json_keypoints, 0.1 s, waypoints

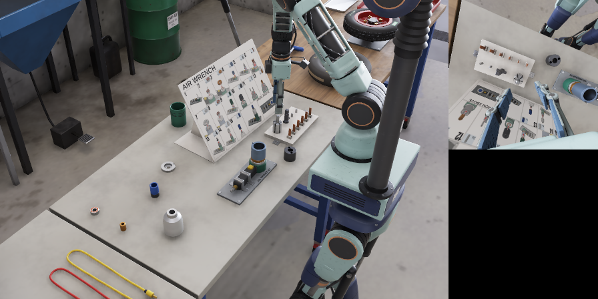R 403 -204 972, 0 1 -100, -59 80 1, 61. Base. Camera -330 1188 2029, 44 -64 -63, -83 -56 -1
{"arm": {"points": [403.6, -204.7, 1092.4, 427.3, -235.9, 972.0, 379.4, -171.1, 972.8]}, "base": [0.0, 0.0, 0.000]}

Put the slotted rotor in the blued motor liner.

{"arm": {"points": [406.9, -217.9, 1074.4, 430.5, -249.5, 954.1, 382.6, -184.6, 954.8]}, "base": [-0.4, 0.1, 0.000]}
